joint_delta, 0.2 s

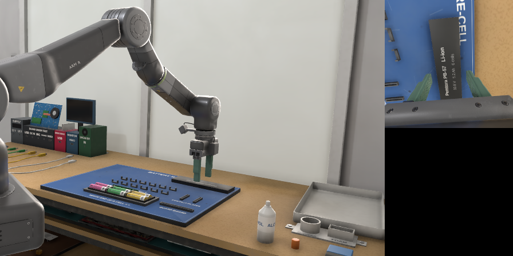R joints -15 73 46 0 62 -97, 743 120 47, 0 0 -100, 93 38 0, 67. Torso joints 529. Base. Camera -28 -804 368, 61 78 -14, 79 -61 5

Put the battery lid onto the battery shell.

R500511499500490500500 B500500500
